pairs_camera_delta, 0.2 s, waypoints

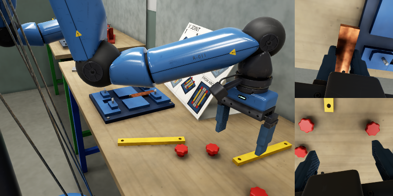R 210 88 540, -1 89 45, 59 37 -72, 94. L -195 -104 1011, 0 91 41, 45 37 -81, 27. Base. Camera 1303, 1 -89 -45

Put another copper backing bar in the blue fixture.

R: position x=+0 y=+0 z=+0 | L: position x=+58 y=+43 z=-86 rotation rx=-4.5 ry=+0.5 rz=-0.3 grip=-27 | base forward=+0 left=+0 turn_left=+0.0
